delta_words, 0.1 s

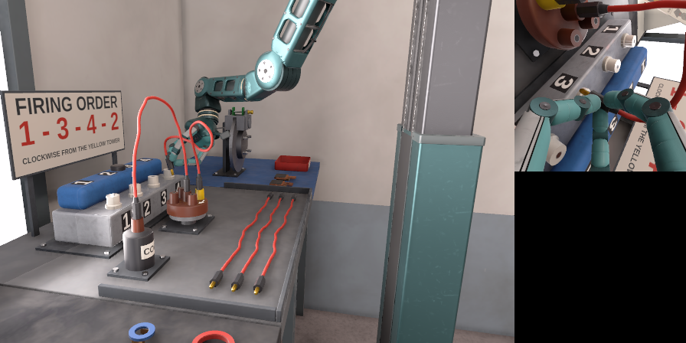R -216 186 944, -53 56 -64, -68 -73 -7, 8, tips 0 -8 148, 12 7 151, -13 7 151. Base. Camera 1130, 0 22 98, 100 -2 0

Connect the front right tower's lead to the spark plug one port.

R left 42 up 13 near 30 ccw 7 tipleft 3 close 8t500500500i491495495m510494495 B500500500
